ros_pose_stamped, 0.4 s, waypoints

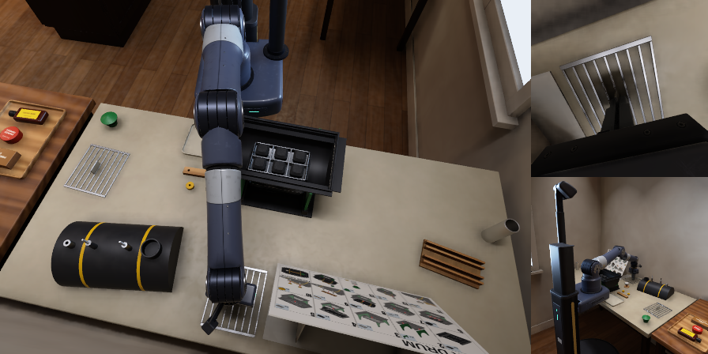R 727 61 780, 0 0 -100, -17 -99 0, 4. Base. Camera 821 132 1630, -47 0 -88, -3 100 1
pose: {position: {x: 0.7273, y: 0.0612, z: 0.7798}, orientation: {x: 0.996, y: -0.085, z: -0.002, w: 0.001}}
gripper: {position: 0.0035}
base: {forward: 0.0000, left: 0.0000, turn_left: 0.000}

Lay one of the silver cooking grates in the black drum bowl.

pose: {position: {x: 0.6399, y: 0.0572, z: 0.9017}, orientation: {x: 0.996, y: -0.085, z: -0.002, w: 0.000}}
gripper: {position: 0.0004}
base: {forward: 0.0000, left: 0.0001, turn_left: 0.000}
